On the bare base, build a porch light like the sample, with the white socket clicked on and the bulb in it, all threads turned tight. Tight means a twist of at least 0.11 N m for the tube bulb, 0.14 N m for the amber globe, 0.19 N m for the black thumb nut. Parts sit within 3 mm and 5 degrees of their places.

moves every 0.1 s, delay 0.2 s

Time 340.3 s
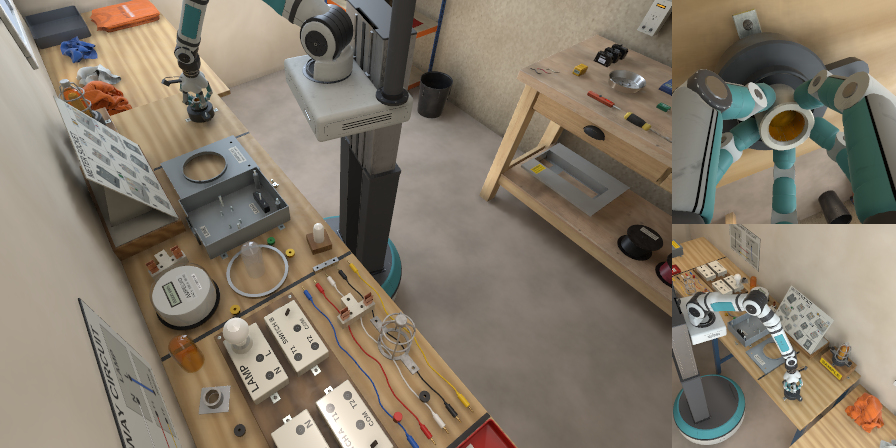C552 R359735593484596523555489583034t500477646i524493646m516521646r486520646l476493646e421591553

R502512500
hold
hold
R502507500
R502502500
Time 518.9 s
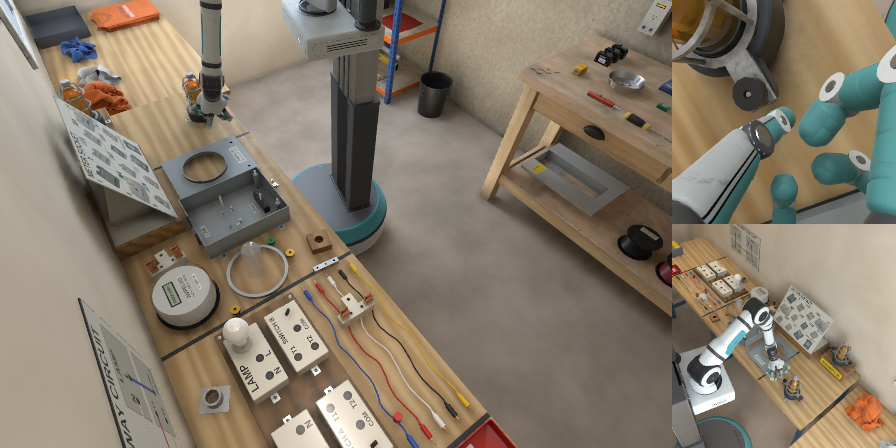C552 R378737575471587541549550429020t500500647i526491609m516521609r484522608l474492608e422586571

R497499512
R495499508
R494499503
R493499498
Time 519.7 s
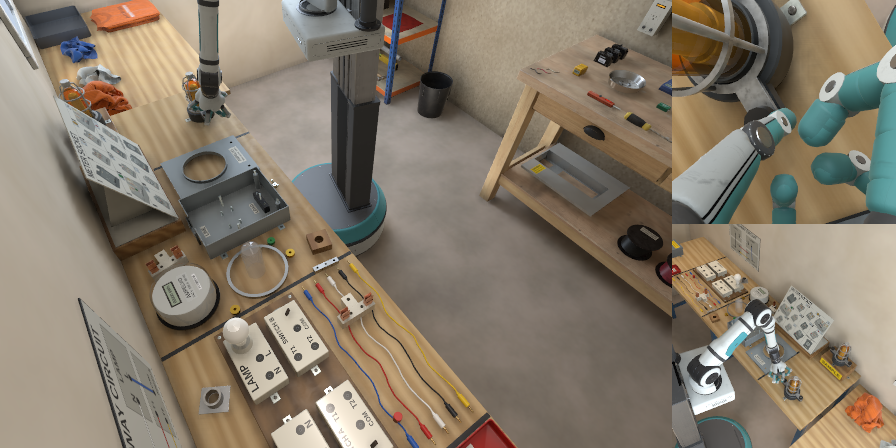C552 R375737579473586542549550429021t500502646i526491609m516521609r484522608l474492608e420587574

R487499479t500498500
hold
R484498484t500504498
Rt500503499
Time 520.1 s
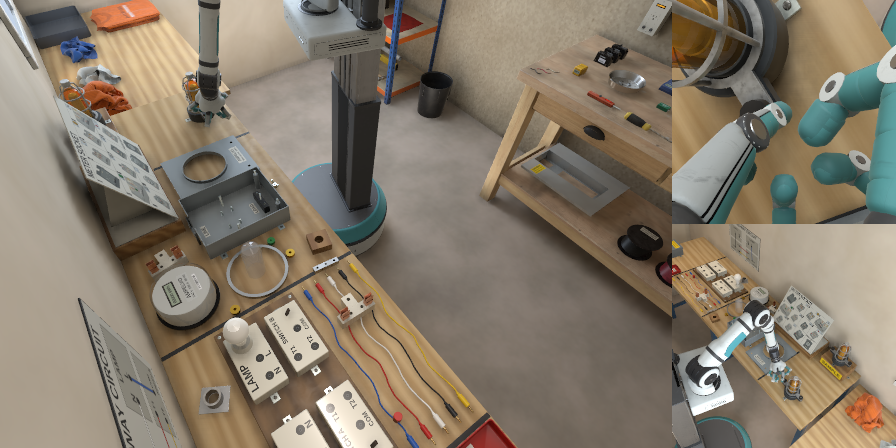C552 R376737577474586544548551429023t500495649i526491609m516521609r484522608l474492608e420589572

Rt500504498
R483498484t500506497
R483498481t500507496
R483498478
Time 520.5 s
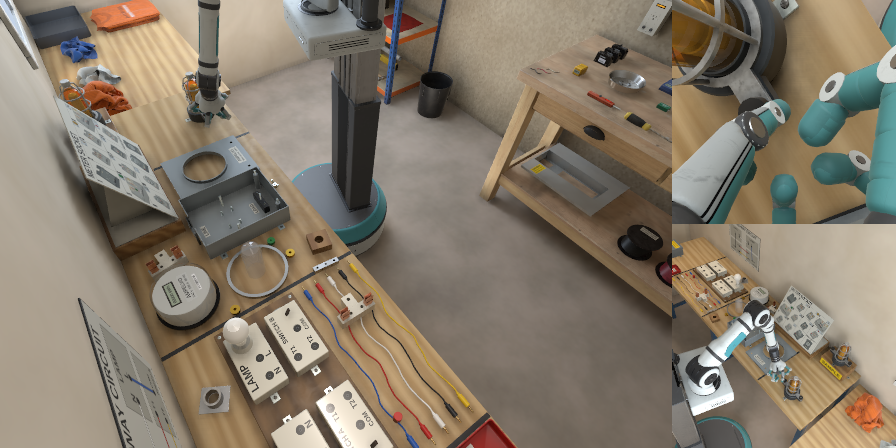C552 R376737577474586544547551428024t500494649i526491609m516521609r484522608l474492608e420589572

R483497477
R483497476t500511495
Rt500513494
Rt500516492
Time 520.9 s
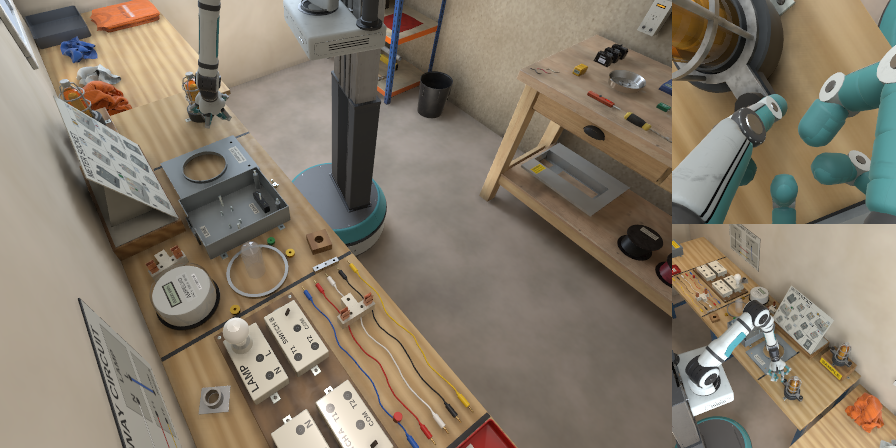C552 R377737575475586545547551428027t500489651i526491609m516521609r484522608l474492608e420590571

hold
Rt500519491
R481496479t500520490
R482496477t500521489
R483496475t500524486
R484496474t500525486
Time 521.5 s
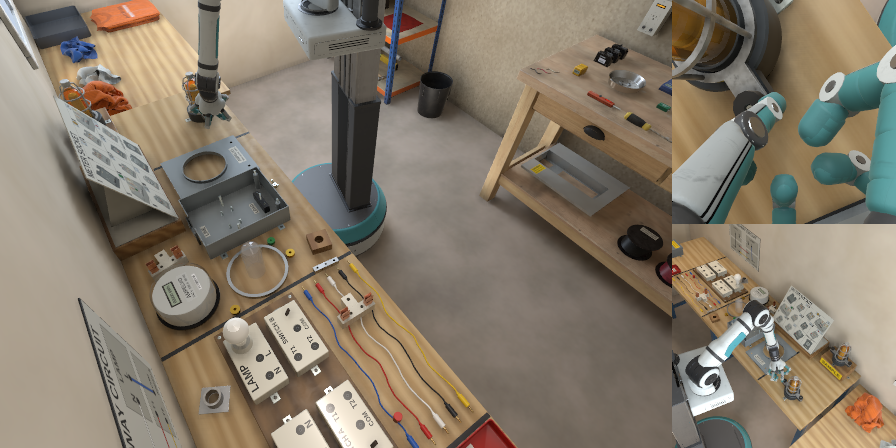C552 R377738575476586545546551427027t500488652i526491609m516521609r484522608l474492608e420590570

R484496474t500527485
Rt500528484
Rt500502498
Rt500490506
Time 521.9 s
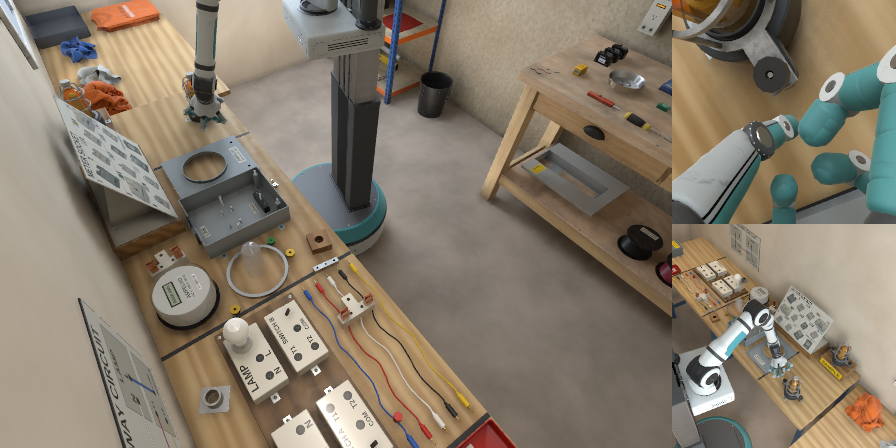C552 R372737568473587542548550428027t500511640i526491609m516521609r484522608l474492608e421590569

Rt500488508
Rt500491506
hold
R500500500
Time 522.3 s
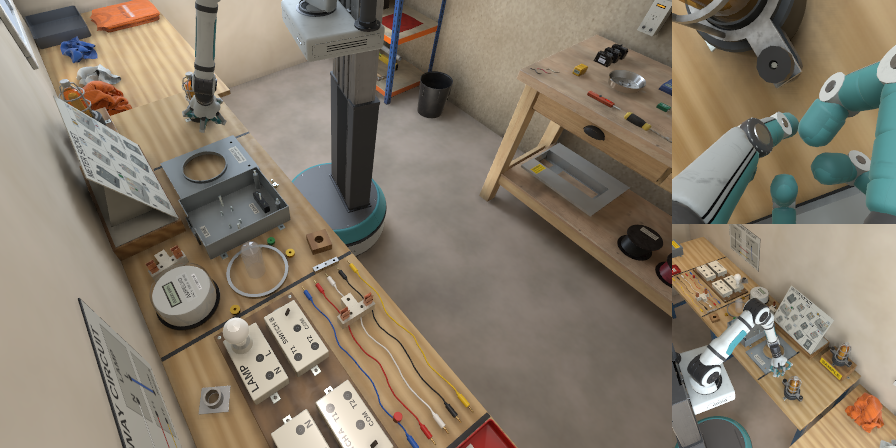C552 R373737568472587541549550429022t500503645i526491609m516521609r484522608l474492608e422589569

R499501500
hold
hold
hold
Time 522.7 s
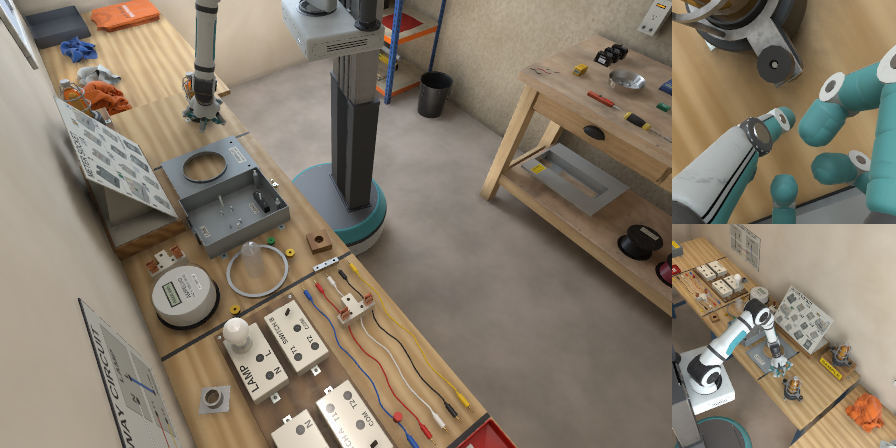C552 R372737568472587541549550429020t500500647i526491609m516521609r484522608l474492608e421590569

R504499502
R508499503
R510499506
R510499510
R509499514
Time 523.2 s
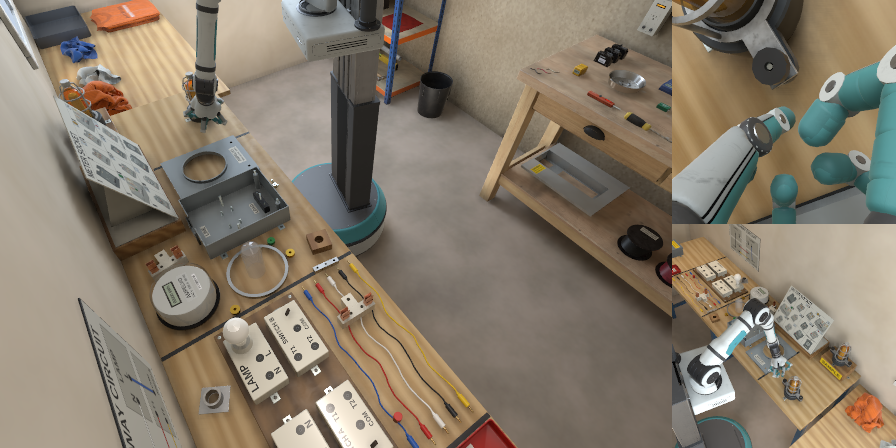C552 R374737568472587541549550429020t500500647i526491609m516521609r484522608l474492608e422589569

R507498515
R504499515
R502499515
R498499516
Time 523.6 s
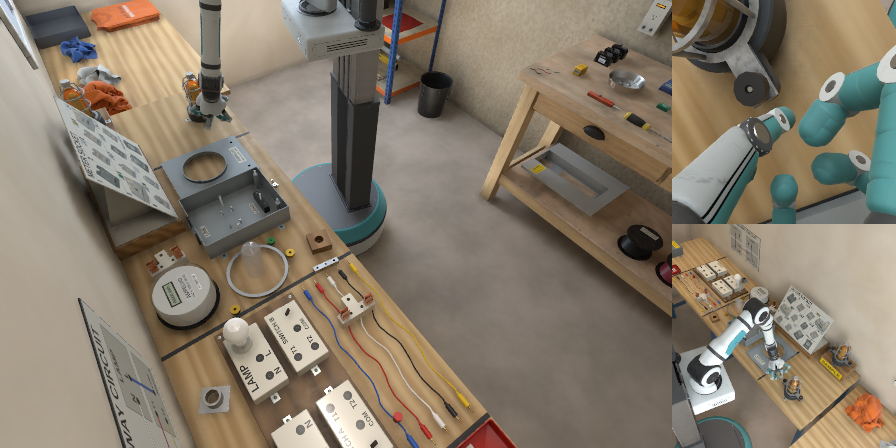C552 R377737574471587541549550429020t500500647i526491609m516521609r484522608l474492608e422587571

R495499516
R494499511
R493499504
R493499499
